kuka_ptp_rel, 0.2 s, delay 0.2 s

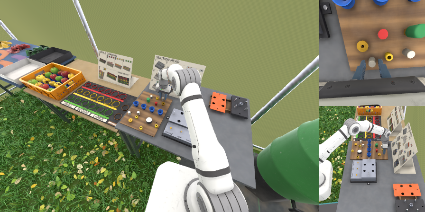R joints -30 60 66 0 55 37, 654 340 41, -1 -1 -100, 12 99 -1, 33. Torso joints 530. Base. Camera -3 173 737, 62 19 -76, 29 -96 0

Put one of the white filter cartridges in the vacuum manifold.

PTP_REL {A1 0.00, A2 0.06, A3 -0.07, A4 0.00, A5 0.02, A6 0.00}
GRIP(0.4)
